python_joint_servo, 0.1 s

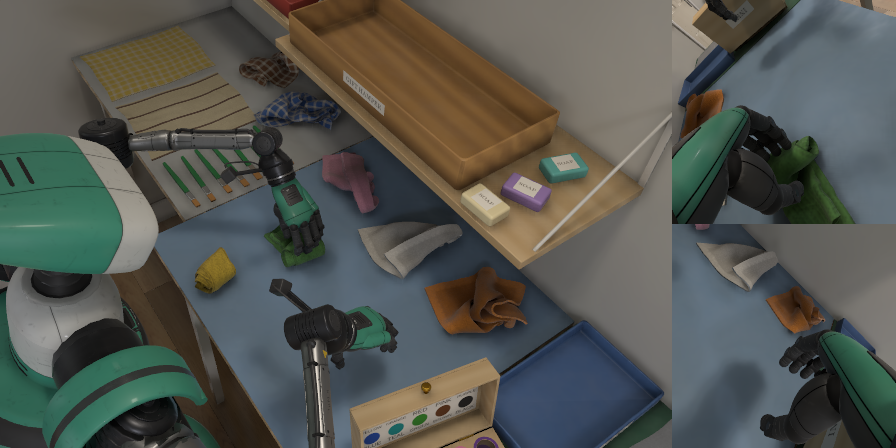R joints 70 78 -52 141 60 -77 55, 441 -208 129, 1 0 -100, 99 11 1, 60, tips 15 9 124, 21 84 125, 4 84 125, -13 85 121, -27 87 109. L joints 75 49 -65 94 104 -71 -55, 516 120 43, 0 -4 -100, 3 100 -4, 39, tips 15 -20 124, 21 -74 126, 4 -74 125, -13 -74 122, -28 -76 109. Torso joints 171. Base. Camera 79 -652 1092, 38 54 -75, 82 -57 1
right.servo_j([1.225, 1.362, -0.903, 2.456, 1.056, -1.343, 0.963])
right.gripper.move(0.060)
right.move_thumb(0.015, 0.009, 0.124)
right.move_index(0.021, 0.084, 0.125)
right.move_middle(0.004, 0.084, 0.125)
right.move_ring(-0.013, 0.085, 0.121)
right.move_little(-0.027, 0.087, 0.109)
left.servo_j([1.313, 0.852, -1.131, 1.644, 1.813, -1.235, -0.965])
left.gripper.move(0.039)
left.move_thumb(0.015, -0.020, 0.124)
left.move_index(0.021, -0.074, 0.126)
left.move_middle(0.004, -0.074, 0.125)
left.move_ring(-0.013, -0.074, 0.122)
left.move_little(-0.028, -0.076, 0.109)
torso.move(0.171)
base.move(0.000, 0.000, 0.000)

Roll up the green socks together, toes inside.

right.servo_j([1.227, 1.361, -0.901, 2.456, 1.058, -1.344, 0.962])
right.move_middle(0.004, 0.085, 0.125)
left.servo_j([1.398, 0.806, -1.195, 1.660, 1.704, -1.305, -0.848])
left.gripper.move(0.037)
left.move_thumb(0.015, -0.021, 0.124)
left.move_index(0.021, -0.073, 0.126)
left.move_ring(-0.013, -0.073, 0.122)
left.move_little(-0.028, -0.075, 0.109)
torso.move(0.170)
